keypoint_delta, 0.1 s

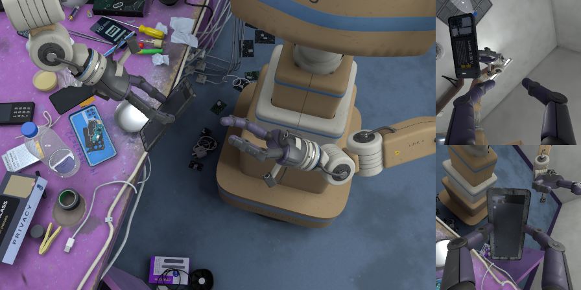R -135 739 394, 68 73 -10, 33 -42 -85, 53, tips 0 -35 146, 0 35 147. L -1 701 322, -86 -50 10, 22 -54 -81, 48, tips 0 32 146, 0 -32 147. Camera 1744, -4 92 39, 100 4 0

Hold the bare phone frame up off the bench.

R513474471530474486515480513t500532489i500453480 L487492502500498495498503502t500500501i500500500
